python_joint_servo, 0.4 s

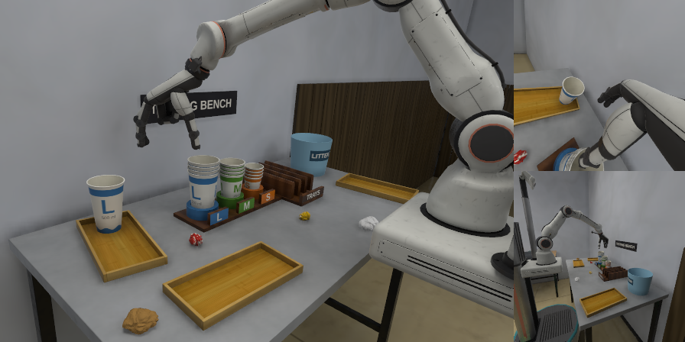R joints -19 32 82 0 39 -28, 735 272 1032, -4 -4 -100, 87 50 -6, 129, tips 21 -9 176, 34 141 178, 9 141 178, -14 57 94, -30 55 85. Torso joints 559. Base. Camera -41 828 1271, 61 -73 -31, -75 -65 7
arm.servo_j([-0.328, 0.554, 1.427, -0.005, 0.674, -0.486])
arm.gripper.move(0.129)
arm.move_thumb(0.021, -0.009, 0.176)
arm.move_index(0.034, 0.141, 0.178)
arm.move_middle(0.009, 0.141, 0.178)
arm.move_ring(-0.014, 0.057, 0.094)
arm.move_little(-0.030, 0.055, 0.085)
torso.move(0.559)
base.move(0.000, 0.000, 0.000)

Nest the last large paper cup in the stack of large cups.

arm.servo_j([-0.421, 0.727, 1.150, -0.020, 0.763, -0.498])
